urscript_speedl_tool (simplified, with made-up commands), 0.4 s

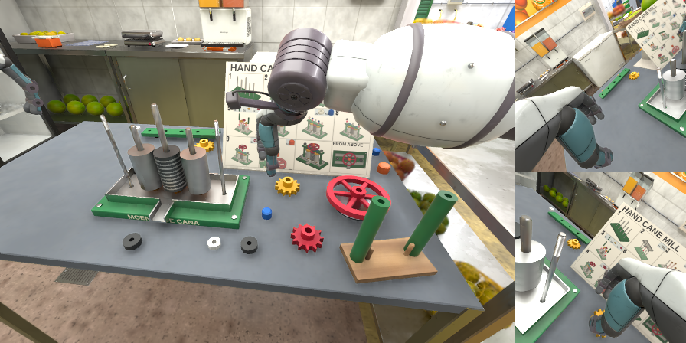R 28 297 455, 0 100 -1, -11 1 99, 47, tips 22 24 154, 33 91 155, 9 91 154. L -534 183 468, 0 100 1, -38 1 -92, 62, tips 21 -17 153, 34 -99 155, 9 -99 154. Base. Head 8 36. Camera 397, 0 59 81, 100 0 0

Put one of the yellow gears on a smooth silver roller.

right: speedl(in_tool([-0.108, 0.008, 0.075, 0.00, 0.00, 0.03]), a=5)
right: rq_move(165)
right: set_thumb([0.000, 0.002, 0.000])
right: set_index([0.000, -0.004, 0.000])
right: set_middle([-0.003, -0.001, 0.000])
left: speedl(in_tool([0.000, 0.000, 0.000, 0.00, 0.00, 0.00]), a=5)
left: rq_move(122)
left: set_thumb([0.000, 0.000, 0.000])
left: set_index([0.000, 0.000, 0.000])
left: set_middle([0.000, 0.000, 0.000])
set_base([0.000, 0.000, 0.000])
set_head([0.00, 0.00])
